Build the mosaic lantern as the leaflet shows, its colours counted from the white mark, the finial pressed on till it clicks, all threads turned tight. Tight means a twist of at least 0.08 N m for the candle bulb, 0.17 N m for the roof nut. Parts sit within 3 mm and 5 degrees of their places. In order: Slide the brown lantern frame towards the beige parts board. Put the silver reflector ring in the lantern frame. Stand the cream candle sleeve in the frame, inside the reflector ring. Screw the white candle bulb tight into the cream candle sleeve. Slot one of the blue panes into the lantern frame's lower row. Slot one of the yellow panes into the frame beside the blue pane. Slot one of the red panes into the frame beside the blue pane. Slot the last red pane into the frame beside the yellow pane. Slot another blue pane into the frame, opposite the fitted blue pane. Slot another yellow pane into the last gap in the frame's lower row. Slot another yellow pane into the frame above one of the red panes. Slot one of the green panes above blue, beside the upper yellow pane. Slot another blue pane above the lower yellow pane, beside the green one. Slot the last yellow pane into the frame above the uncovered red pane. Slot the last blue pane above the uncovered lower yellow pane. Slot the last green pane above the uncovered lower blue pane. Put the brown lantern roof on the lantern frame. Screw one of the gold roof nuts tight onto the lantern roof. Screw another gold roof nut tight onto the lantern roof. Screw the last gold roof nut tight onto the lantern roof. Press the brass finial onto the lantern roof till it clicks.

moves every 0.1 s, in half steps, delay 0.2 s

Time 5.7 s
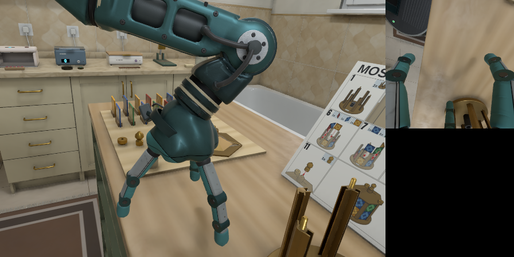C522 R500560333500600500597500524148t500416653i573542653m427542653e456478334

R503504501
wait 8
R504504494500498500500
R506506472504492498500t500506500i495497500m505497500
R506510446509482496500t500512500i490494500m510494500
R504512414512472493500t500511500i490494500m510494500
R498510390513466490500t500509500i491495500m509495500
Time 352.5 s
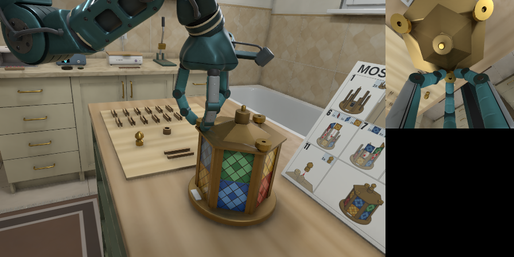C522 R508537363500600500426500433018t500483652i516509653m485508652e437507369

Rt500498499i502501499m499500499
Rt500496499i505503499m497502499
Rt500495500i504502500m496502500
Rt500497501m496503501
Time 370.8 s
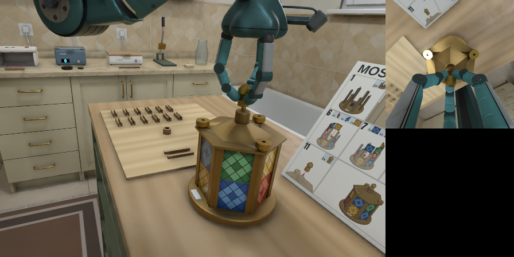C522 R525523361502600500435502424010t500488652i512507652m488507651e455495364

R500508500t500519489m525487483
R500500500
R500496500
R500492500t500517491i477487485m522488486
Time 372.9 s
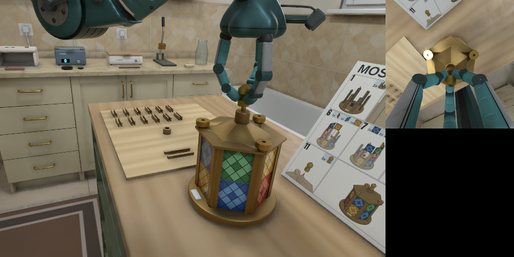C522 R525523361504600500436503423010t500488652i512507652m487507652e454496364

Rt500520489i474486482m525487482
Rm525487482
Rm525487483
R500514500m525487483
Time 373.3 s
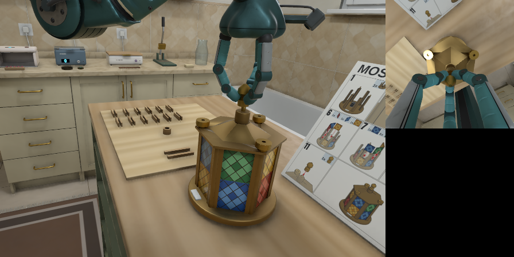C522 R525523361505600500436503423010t500488652i512507652m488507651e454496364

R500512500
R500508500
R501508497
R500504500m525487483
R497502503m525487483
R498502501t500514493i481490489m519491489
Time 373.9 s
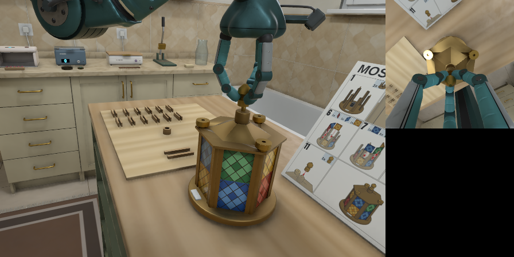C522 R525523360504600500436503423010t500488652i512507652m488507651e454496364

R499504498t500513493i482490489m518491489
Rt500515492i479488487m521490487
R500506500t500514493i481490489m519491489
Rt500516491i479488486m521490486
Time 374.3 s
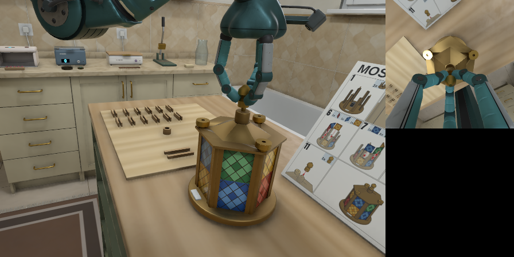C522 R525523360504600500436503423010t500488652i512507652m487507652e454496364

R500508500t500518490i476487484m523488484
Rt500514493i481490488m519491489
R498504501m519491489
R498504501501500497500m519491489
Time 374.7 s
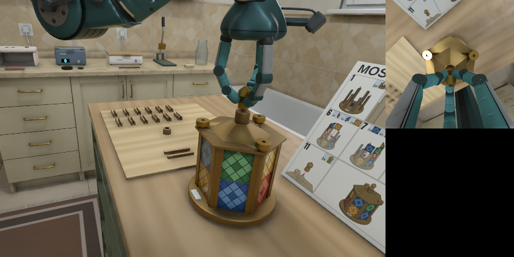C522 R525524360503600501436503423010t500488652i512507652m488507651e454496364

R500506500m519491489
R500506500502500499500t500516491i479488486m521490486
Rt500514493i480489488m520491488
R500504500502500499500i481490489m519491489
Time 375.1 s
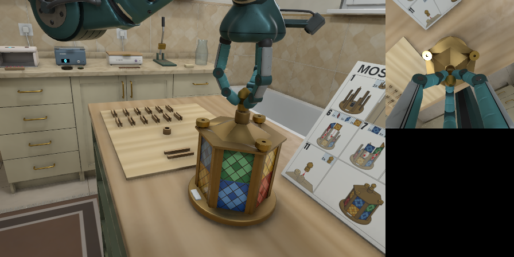C522 R525525360505600501436504423011t500488652i512507652m487507652e453496364

Rm519491489
Rm519491489
R500506500i481490488m519491489
R500508500m519491489
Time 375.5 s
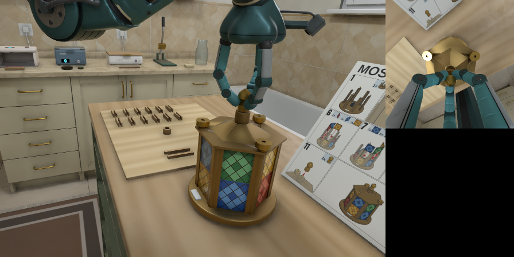C522 R525525360505600502436505423011t500488652i512507652m487507652e453496364

R500508500503500501500t500515492i480489487m520490487
Rt500517491i477488485m522489485
R500506500t500519489i475486483m525488483
Rt500520489i474486482m526487483
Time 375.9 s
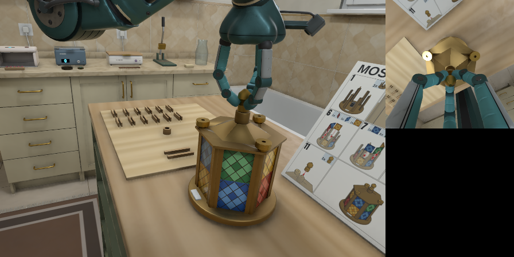C522 R525525360505600503436505423010t500488652i512507652m488507651e453496363

Ri474486482m525487483
R500504500i474486482m525487482
Ri474486482m525487482
Ri474486482m525487482
R500502500i474486482m525487483
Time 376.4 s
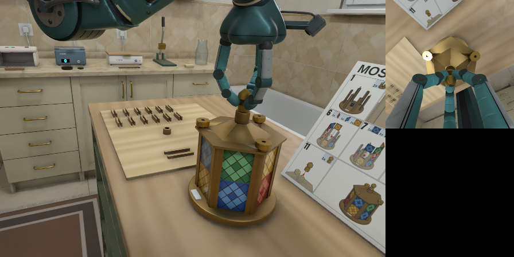C522 R525525360505600503436505423010t500488652i512507652m488507651e453496363

Ri474486482m525487483
Ri474486482m526487482
Ri474486482m526487482
Ri474486482m526487482
R500504500t500515492i479489487m521490487
R500506500496500502500t500513493i481490489m519492489
R501510502494500500500i481490488m519492489
R501514502t500515492i479489487m521490487
R500520500498500501500t500517490i477487484m523489485
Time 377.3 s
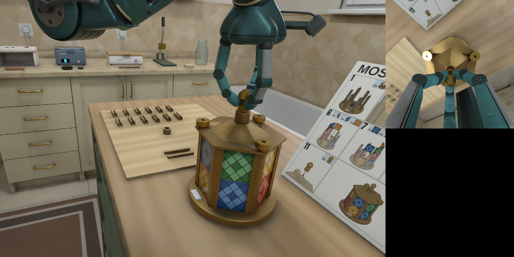C522 R525525360504600502436504423010t500488652i512507652m488507651e453496364

R500522500t500519489i474486482m525488483
R500526500t500520489i474486482m525488483
R500528500i474486482m525488483
R500530500t500520488m524486484
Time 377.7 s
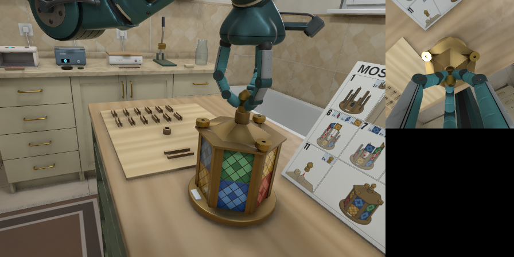C522 R525526360505600500436503423010t500488652i512507652m488507651e453496364

hold
R500526500
R500516500
R500508500
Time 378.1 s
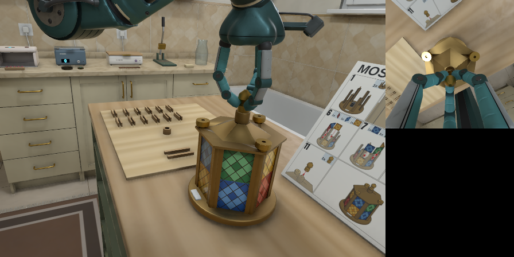C522 R525526360505600500436503423010t500488652i512507652m488507651e453496364

R500506500
hold
hold
hold
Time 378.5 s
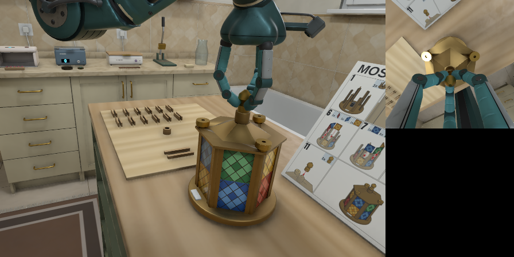C522 R525526360504600500436502423010t500488652i512507652m488507651e453496364

R500502500
hold
R500500500
Rt500515492i481489488m518490489
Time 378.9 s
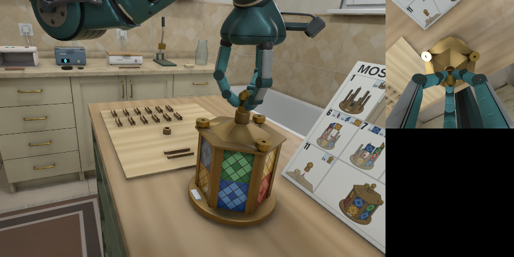C522 R525526360504600500436502423010t500488652i512507652m488507651e453496364

Rt500514493m517490490
hold
Ri481489488
Rt500511494i486492491m514492492
Rt500504499i495497498m505497498
Rt500499500i501500500m499500500
Rt500499500
Rt500498499i501501499m499501499
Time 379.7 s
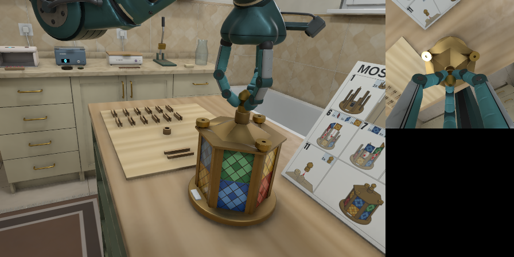C522 R525525360504600500436503423013t500486653i513507653m487508652e453496364

Rt500498499i502501499m498501499
Rt500494500i505503500m495503500
Rt500488500i511506500m488507501
Rt500484500i514508500m485509501
Rt500482500i516509500m484509501
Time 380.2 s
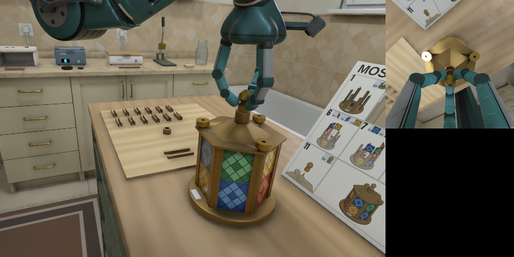C522 R525525360504600500436503423022t500481652i516509652m483510651e453496364

Rt500484500i514508500m486508500
Rm492505500
hold
hold
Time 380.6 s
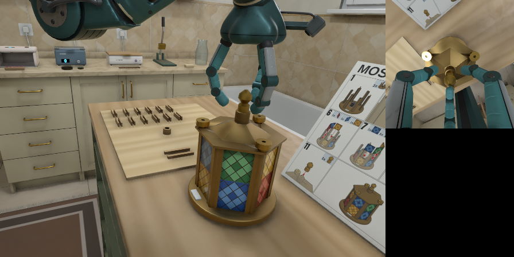C522 R525525360504600500436503423062t500460652i533519652m465520652e453496364

R500498500
R500476500
R497454499
R492450501499500498500
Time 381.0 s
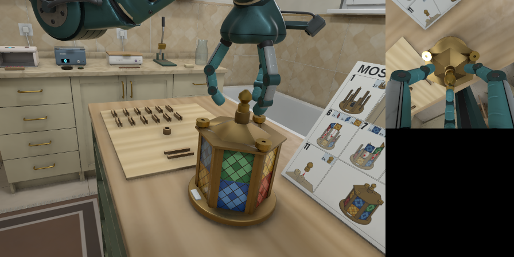C522 R525523360504600500436503423068t500458652i536521652m463521652e454496364

R479460502498500494500
R462472507497500488500
R443482508498500484500
R433486510498500479500
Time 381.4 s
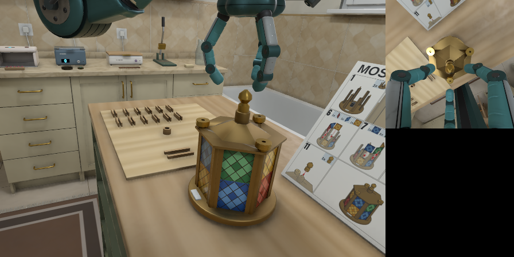C522 R521514361509600499436505423068t500458652i536521652m463521652e453497364

R431486511497500477500
R429486512497500477500
R429488512496500480500
R437490509497500482500
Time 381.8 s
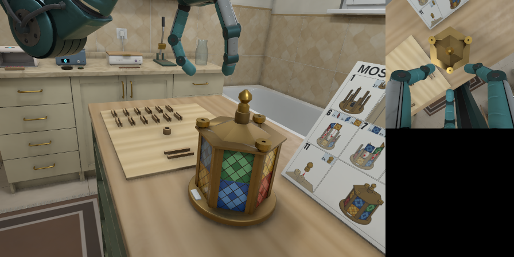C522 R507510363525597497437514423068t500458652i536521652m463521652e439506367

R447492507498500484500
R464494506499500487500
R478498505500500494500
R492502501
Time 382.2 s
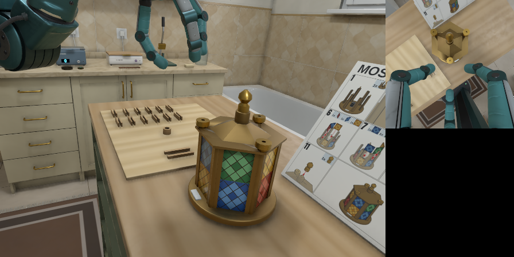C522 R496508365537593495440520423068t500458652i536521652m463521652e426511369

hold
hold
hold
hold
